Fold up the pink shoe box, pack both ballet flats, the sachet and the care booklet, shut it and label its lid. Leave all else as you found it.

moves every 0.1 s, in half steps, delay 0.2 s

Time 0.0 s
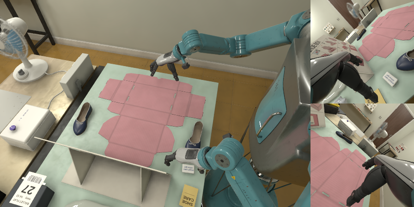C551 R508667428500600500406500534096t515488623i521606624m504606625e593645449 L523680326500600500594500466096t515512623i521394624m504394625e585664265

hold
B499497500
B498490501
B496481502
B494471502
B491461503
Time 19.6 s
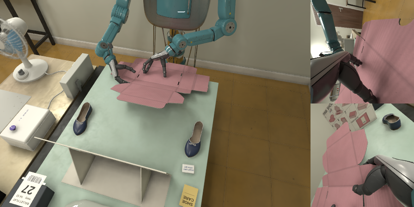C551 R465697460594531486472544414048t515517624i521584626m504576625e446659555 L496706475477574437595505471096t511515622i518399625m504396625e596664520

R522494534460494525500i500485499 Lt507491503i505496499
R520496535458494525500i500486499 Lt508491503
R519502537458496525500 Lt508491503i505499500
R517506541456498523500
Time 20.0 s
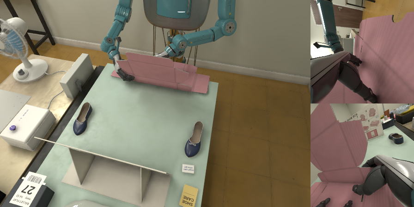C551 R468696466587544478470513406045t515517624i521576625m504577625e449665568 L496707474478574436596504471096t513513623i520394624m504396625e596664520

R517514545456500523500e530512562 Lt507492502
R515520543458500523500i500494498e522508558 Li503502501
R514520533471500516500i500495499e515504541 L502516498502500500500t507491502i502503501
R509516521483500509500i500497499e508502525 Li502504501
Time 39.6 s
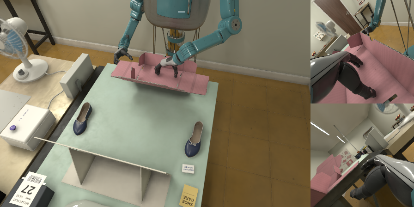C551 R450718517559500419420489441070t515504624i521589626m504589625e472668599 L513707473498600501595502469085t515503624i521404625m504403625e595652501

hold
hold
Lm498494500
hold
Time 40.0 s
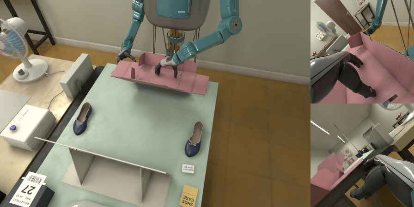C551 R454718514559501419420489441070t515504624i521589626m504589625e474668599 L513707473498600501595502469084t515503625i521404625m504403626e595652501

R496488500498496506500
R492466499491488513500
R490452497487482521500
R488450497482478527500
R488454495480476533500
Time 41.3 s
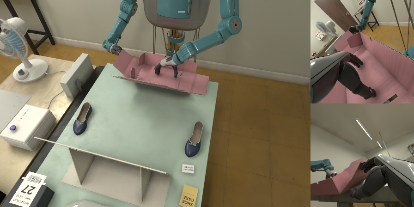C551 R452699511584518449473432432070t515504624i521588626m504589625e453667592 L513707474498600501595502469085t515503624i521404625m504403625e595652501

R510470475479484549500
R514472475480490553500
R516472475480492553500i500502499
R514472475480492553500
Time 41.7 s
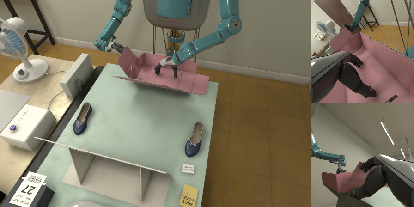C551 R454693506581541459513418444070t515504624i522589626m504589625e445665589 L513707474499600501595502469084t515503625i521404625m504403625e595652501

R516474475480492553500
R522478473485486545500i499502500
R532484468492478528500
R541490463499472512500
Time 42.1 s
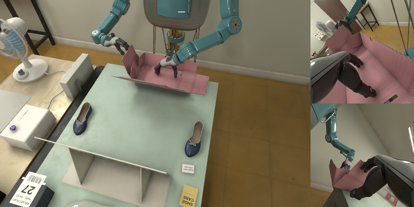C551 R456689502566562456544422456070t515504624i522589625m504589625e443664591 L513707474499600501595502469084t515503625i521404625m504403625e595652501

R545494461504468506500 Lt500500499
R545496463504470506500t500501500i500499500m500499500
R544502467503476508500
R546512471505482508500i500498501
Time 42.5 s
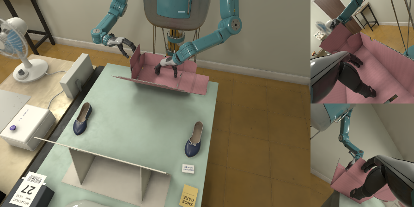C551 R465686494564570469563428470070t515504624i521590625m504589625e439662578 L513707474499600501595502469084t515503624i521404625m504403625e595652501

R550518473505486510500
R544520477503490510500t500503500i500497500m500499500
R529516484503494510500t501507500i500494500m500498500 Lt500499501
R515514491503498508500t501512500i500491500m500496500
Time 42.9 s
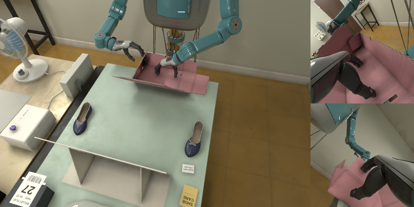C551 R473688490564574478570433476069t515505624i521589626m504588625e440662570 L513707474498600501595502469085t515503624i521404625m504403625e595652501

R506512494502500506500t500499500i500501500m500499500
R504510496502500504500
R502508498502500504500i500504500m500501500
R502508498502500504500t500497500i500503500
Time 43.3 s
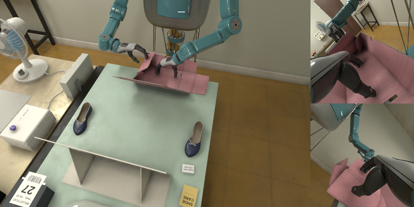C551 R478690488560578481574437477057t516513624i521584626m504587625e441662567 L513707474499600501595502469084t515503624i521404625m504403625e595652501

R502508498504500506500
R492502501502502502500t500497500i500504500m500502501
R473492510498506494500i500502500
R454482521495510486500i500501500 Lm499496501
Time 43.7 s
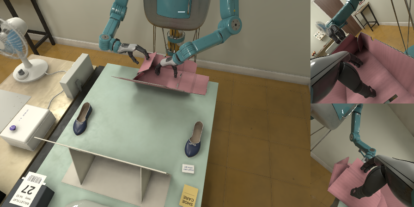C551 R478691488558579482576439477067t515507624i521588626m504588625e441662567 L513707474499600501595502469084t515503625i521404625m504403625e595652501

R444474526493512479500i500499500
R438478534493520481500
R435492540495532488500m500499500
R441506544497540488500
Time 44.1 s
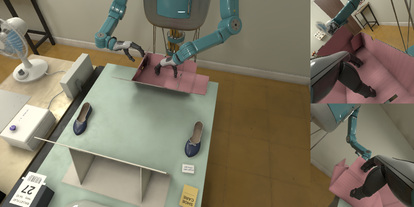C551 R469687492564572475567431474070t515504624i521589626m504590626e439662576 L513707474499600501595502469084t515503625i521404625m504403625e595652501

R447514542501538484500
R457520535508528472500
R470524526515518459500
R480530523518512449500
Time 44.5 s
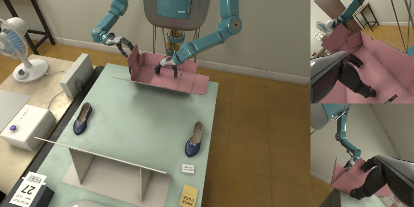C551 R457688500563565458551424459070t515504624i521589626m504589626e442663591 L513707474499600501595502469084t515503625i521404625m504403625e595652501

R485530521520508445500
R485530521520508447500
R485528521520508449500
R489522517515506463500
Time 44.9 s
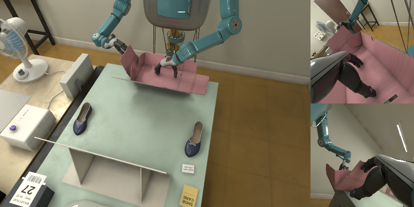C551 R454692505577548458522418447070t515504624i521589626m504589626e445665590 L513707474499600501595502469084t515503625i521404625m504403625e595652501

R495512508507502480500
hold
Lt500499499
hold
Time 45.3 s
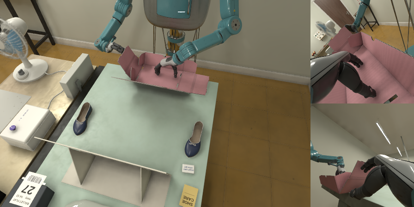C551 R452695509586529459497421439070t515504624i521589626m504589626e447666587 L513707474499600501595502469084t515503625i521404625m504403625e595652501

R496498500500498502500t500497500i500503500m500503500
R477482508501494512500t500493500i500507500m500507500e473488518
R463464519502488526500 Lt500499501
R481454537505480542500 Lt500500501
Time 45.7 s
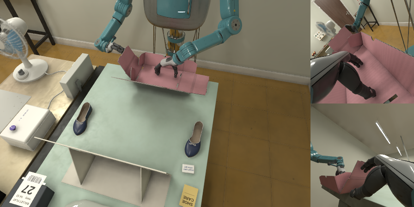C551 R452695509586530460499421439073t515503624i521591626m504591626e445665588 L513707473498600501595502469084t515503624i521404625m504403625e595652501

R517452549506472555500
R559462546506468563500
R586474532506466565500
R602480509506466563500
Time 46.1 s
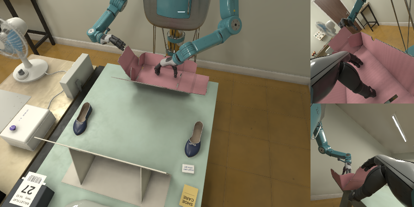C551 R449687516579554472528427438084t515497624i521596626m504596626e438660599 L513707474499600501595502469084t515503624i521404625m504404625e595652501

R607484489506466563500
R608488471504466562500
R605490459504468562500 L502516500
R596490444504468560500e504522354 L502504500
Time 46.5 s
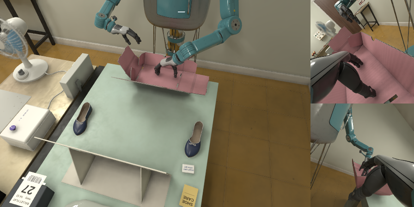C551 R468684520550586491571453448084t515497624i521596626m504596626e431654604 L513707474499600501595502469084t515502624i521404625m504404625e595652501

R587492432504472558500e534524332 L504488500502496494500t500498500i500503500m499501501
R570492417501480540500 L512468495510486501500t500495500i500505500m500504500
R550494409500490522500 L527448486519472509500i500505500m501509499
R527498404 L552434477531458514500t500496500i500505500m501504499
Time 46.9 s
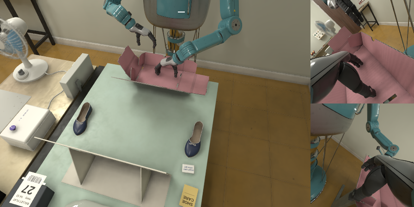C551 R487683511509600502594492466084t515497624i521596626m504596626e431658577 L514706474500600502595500470084t515502625i521405625m503402626e595652500

R509504402 L568428467537448519500t500497500m500505500
R498522408 L585436456541444521500t500490500i500507500m500503500
R496542418 L596450448541442521500t500499500i500501500m500502500
R498566446498500500500 L602470441541442521500t500501500i500499500
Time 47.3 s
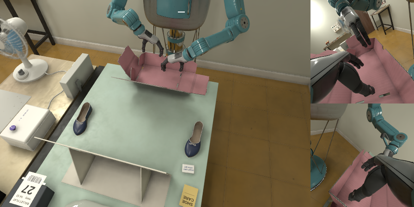C551 R493683489499600503595501470084t515497624i521596626m504596626e441655551 L524691469485596522599514504070t515496625i521412625m504410625e611650504

R500578476 L605490435541442521500
R498578496 L601508427541442523500
R500566502 L588522420541444521500
R500554502 L550542413541444521500
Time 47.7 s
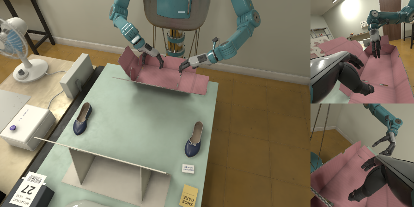C551 R493695479500600503595501470084t515497624i521596626m504596626e445655548 L542685459462585536588521543068t515494625i521412625m504411625e621649509

R500542500 L512560415539442521500
R500530500 L488574437539442521500
R500522502 L483574463537446519500
L485558483529458514500
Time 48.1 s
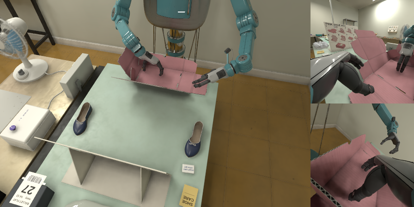C551 R493707479500600502595500470084t515497624i521596626m505595625e447657550 L552694440431563536555513582068t515495625i521412625m504411625e614652508

R498520504m499502501 L491536491520472507500
Rm499503501 L496518496510486503500
hold
Rm499504501
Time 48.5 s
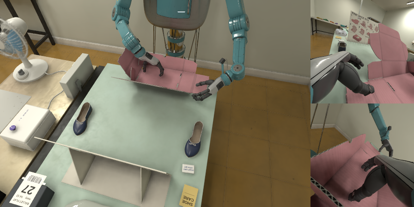C551 R493707479501600500595499470084t515497624i521596626m505594624e447657550 L550703436418550527531500595068t515495625i521412625m504411625e610656511

Rm498504502
Rm498505502
Rt501501500
hold
Rm498506502 L498502496
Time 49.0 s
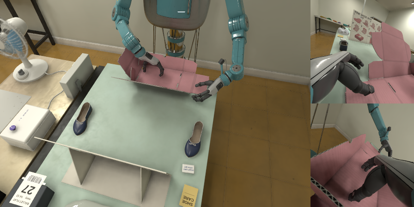C551 R493707479501600500595499470084t515497624i521596626m504594625e447658550 L549703436417550526530500595068t515495625i521412625m504411625e610656511

hold
Rt501502501m498507502
hold
hold
Rm498508501
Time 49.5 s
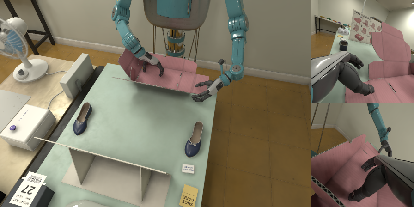C551 R493707479502600500596498470083t515497624i521596626m504595625e447658550 L549703436417550526530500595068t515495625i521412625m504411625e610656511

Rt501501500 L490502501
L472506506
Rm498509501 L457508511
L453508513
Rt501501500 L467498520
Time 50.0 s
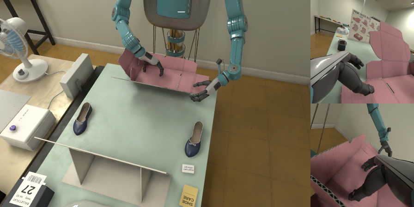C551 R493707479502600500596498470083t515497625i521596626m504595625e447658550 L546704437417550526530500595068t515495625i521412625m504411625e609656512

Rm498510501 L490486535
L505476548500502500500e553502542
L504472552e555498542
Rm497510500 L494474552e546496537
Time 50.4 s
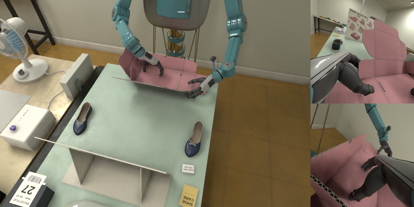C551 R493707479502600500596498471083t515498624i521596626m504595625e447658550 L540702443418550526530500595068t515495625i521411625m504411625e610659516

L482476551
L471480546500502502500
Rt501500500 L459486539i501501500
L450492531
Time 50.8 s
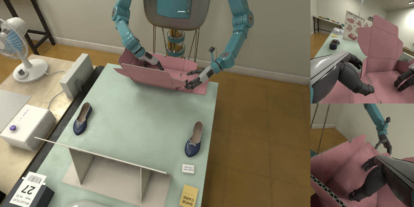C551 R493707479501600500596499470084t515498624i521596626m504597625e447657550 L539697454418550526531500595069t515495625i520411625m504411625e620658524

L444500522500504500500i501502501
L441506510
Rm498509501 L440514500
L446518494502502500500
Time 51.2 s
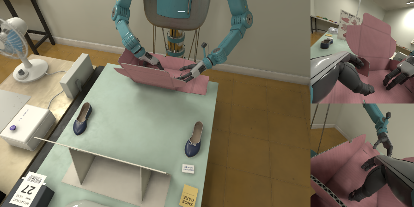C551 R493707479501600500596499470084t515498624i521596626m504597625e447657550 L527696460418550528532500595068t515495625i521412626m504411625e618660525

Rm499509501 L459518491
Rt502500500 L475514490i500499499
L488508493
hold
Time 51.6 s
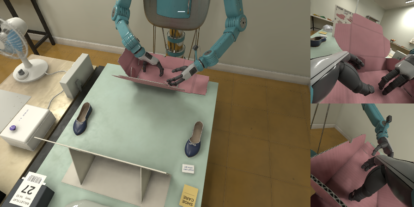C551 R493707479501600500596499470084t515498624i521596626m504597625e447657550 L518698459418550529533500594068t515495625i522413626m504412625e611661523

Rt501499500m498508501
L508500497t500496500i500506500m500506500
L522500494t500490500i500512500m500511500
L555498492t500489500i500511500m500511500
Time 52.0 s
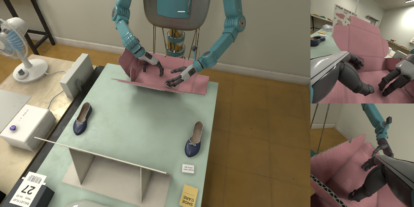C551 R493707479502600500595498470084t515498624i521596626m504597625e447657550 L518699459418550529533500594068t515495625i522412625m504412625e609662522

L595496486500498500500t500491500i500505500m500505500
L623498492t500497500i500503500m500503500
L634500507t500502500i499500500m500500501
L630508529500498502500t500495499i499505500m500503500
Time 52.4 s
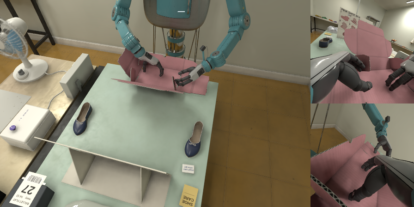C551 R493707479502600500596498470084t515497624i521596626m504597625e447657550 L535698457418550528532500595045t515483625i522424625m504423625e620659526

L621516552t500498500i500501500m500501500
L585522574502498500500t500494499i500503500m500502499
Rm499508500 L538526589t500501500i500498500m500499500
L489524579m500499500
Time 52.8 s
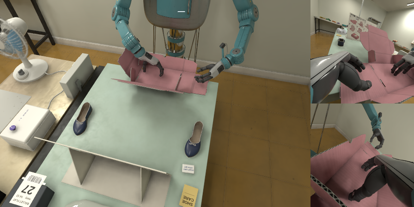C551 R493707479502600500596498470084t515497624i521596626m504596625e447657550 L559700467418550526531500595040t515480624i521426625m504425625e632655540

L452516551e496506532
L443502512t500497500i500502500m500501500e490508495
L455488477500502500500t500493499i500505499m500503499e490506467
L467478458500504500500t500497500i500503500m500504500e491502453
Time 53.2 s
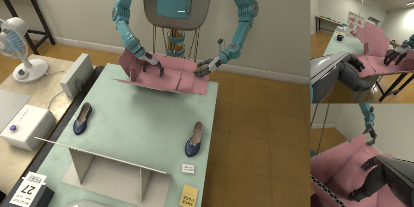C551 R493707479501600500595499470084t515497624i521596626m504597625e447658550 L553703479418550526530500595041t515481624i521425625m504425625e632656547

L467478456500504500500t500493499i500504500m500502500e489502451
L460480465500504500500t501487497i500507499m500503499
Rm498508501 L452484475500504500500t503478494i500513497m500506498
L447490484500506500500t503484496i500509498m500505499
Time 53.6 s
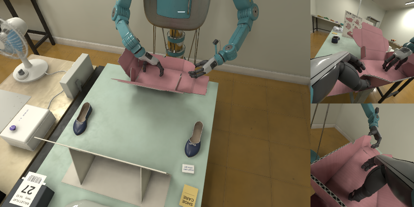C551 R493707479501600500595499470084t515497624i521596626m504597625e447657550 L547699472418550528533500594032t514476624i521430625m504428625e631656540

L442494492500506500500t502493498i500503499m500502500
L438500504500506500500t502492498i500505499m500507499
L435504516500504500500t504491498i499509498
L444510528502504500500t502494499m500505499
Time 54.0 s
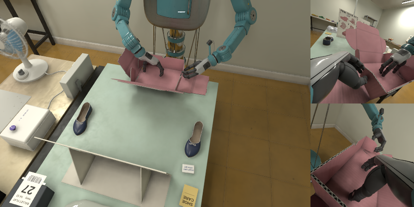C551 R493707479501600500595499470084t515497624i521596626m504596625e447658550 L536697469420550532537500593015t513463621i521435624m504432624e626657533

L454514535500504500500t500517505i500491503m500497502
Rm499508502 L465516536500504500500t499522506i501490503
L478516531500504500500t499523505
Rt500499501 L489510519t499515502
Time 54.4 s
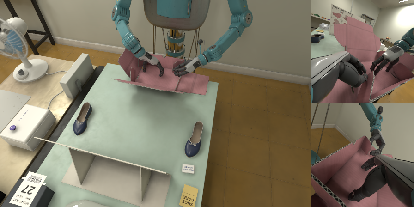C551 R493707479501600500595499470084t515497624i521596626m504597625e447658550 L525699476421550535540500592013t516464622i521437625m504435624e621660532

Rt500499500 L495506508t500509501
Rt500499500 Lt500504501
R500502498500500500500t500503500i500498500m500502500 Lt501500500
Rt500509501i500494501m500499500 L500500498t501498500
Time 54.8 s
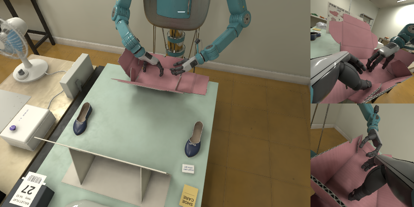C551 R493707479502600500595498470084t515497625i521596626m504596626e447658550 L523701479421550536541500591034t515482626i521433625m504433625e619661534

Rt500514501i500491501m500494499 L500500498t500496499
Lt500496499
Rt500513500m500496499 Lt500496499
Rt500495499i500507499m500502500 Lt500496500
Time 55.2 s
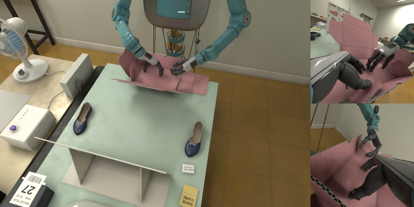C551 R493706478502600500595498470072t516503625i521588627m504593626e447658550 L523701479421550536541500591030t516478625i521433625m504433625e620661534

Rt499491499i500509499m500504500
Rt499489499 Lt499497500
R498506504502500500500t500491499
R498514506504500502500t500494499m500501500 L500500502
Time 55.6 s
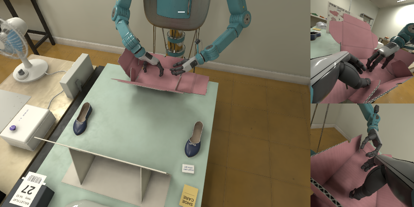C551 R493707478501600500595499470080t515500625i521595626m504595625e447658550 L523701479421550536541500591026t516474625i521433625m504433625e620661534

R497518508506500504500t500497499 L500502502
hold
Rt500501500 L510500495t500503500i500498500m500498500
L527496486t500504500
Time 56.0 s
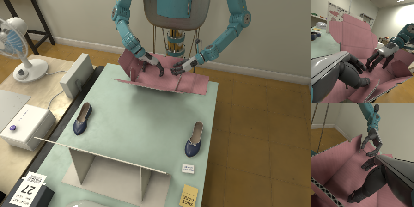C551 R493707479501600501595499470088t515493624i521596626m503597624e447657550 L523701479421550536541500591024t515472624i521433625m504433625e619661534

Rt500502500m501500502 L552494477t500507500i500495500m500495500
Rt500503500 L572494469t500510500i500494500m500494500
Rt501504501 L585492464t500509500m500495500
Rm502499502 L589492462t500504500
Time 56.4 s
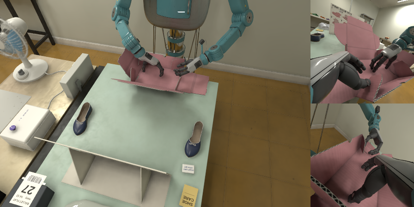C551 R493707479502600500595499470088t515494624i521596626m503597624e447658550 L530700476421550536541500591033t515477624i521429625m504430625e622660534

Rt501504501 L574494469t500499500
Rm502499502 L547498481
Rt500504501 L523500490
hold
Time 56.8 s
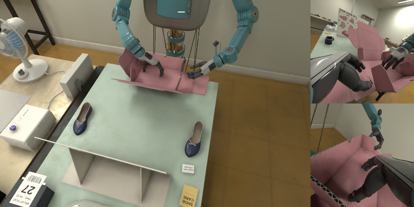C551 R493707479502600500595498470086t515496624i521596626m504597625e447658550 L547698469421550536541500591041t515482624i521426625m504426625e629656534

Rt500504501
hold
Rt500504500m501498502
Li500499500
Rt500504500 Lt500506501i500491500m500496500
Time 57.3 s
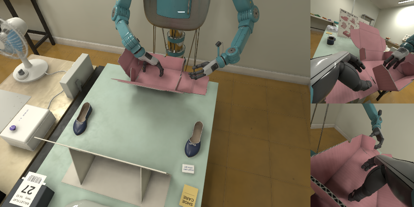C551 R493707479502600500595498470084t515497624i521596626m504597625e447658550 L548698469421550536541500591040t515481624i521426625m504426625e629656534

Lt498524500i500472496m500481499
Lt499538494i500461491m500462493
Lt500544483i500458483m500456486
Lt500530485m500465484
Rt500502501 Lt500517487i500485490
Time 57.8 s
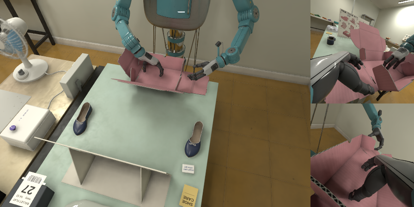C551 R493707479502600500595498470083t515498624i521596626m504597625e447658550 L548698469421550536541500591087t514504625i521399622m504405624e629656534

Lt501507494m500492495
Rt500501501 Lt501503496
Rt500501500m502498501 L500494498502500502500
L503462490507494517500
